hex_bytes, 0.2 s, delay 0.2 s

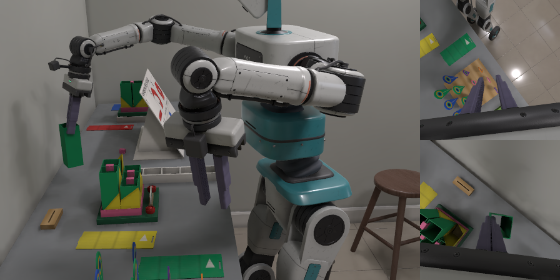R -446 499 1511, -22 97 -14, -54 0 84, 0. L 1 413 839, 11 97 24, 90 0 -43, 30. Base. Camera 719, -1 34 94, 100 2 0

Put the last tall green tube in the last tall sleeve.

7585B16A090B7F342EFF5800800800800800800C48800800800
